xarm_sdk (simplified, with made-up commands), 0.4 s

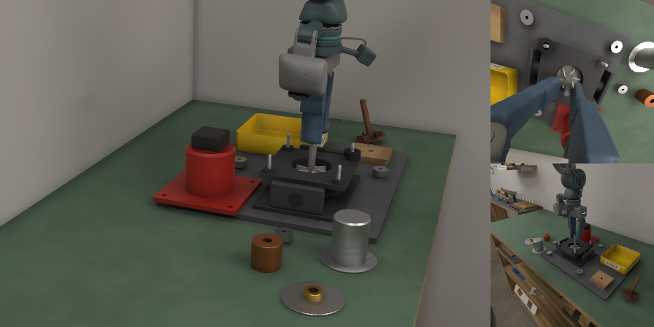R 580 112 114, 0 0 -100, -29 96 0, 22. Camera 40 1086 488, 53 -77 -36, -82 -58 4
arm.set_servo_cartesian([580.4, 112.4, 114.4, 179.9, 0.1, -163.2])
arm.set_gripper_position(203)

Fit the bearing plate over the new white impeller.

arm.set_servo_cartesian([577.0, 117.5, 153.4, 179.9, 0.0, -163.2])
